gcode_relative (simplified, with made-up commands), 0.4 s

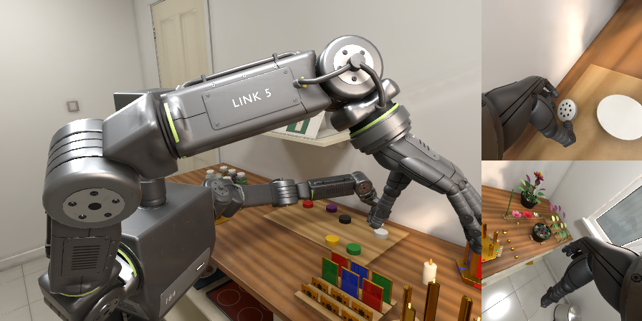R 569 -107 1299, 0 0 -100, 100 0 0, 81, tips 13 -10 103, 18 89 104, 3 90 105, -11 90 102, -24 88 86. L 504 722 883, -1 -1 -100, -65 -76 2, 32, tips 13 -9 91, 13 -70 92, 5 -37 63, -9 -34 55, -18 -33 50. Base. Camera 530 -493 1491, -43 86 -29, 90 44 -5

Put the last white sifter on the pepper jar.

T1 G91 G1 X-0.9 Y-0.3 Z0.4
T2 G91 G1 X-0.4 Y-0.1 Z-8.9 A0.0 B0.0 C0.0 S31.9
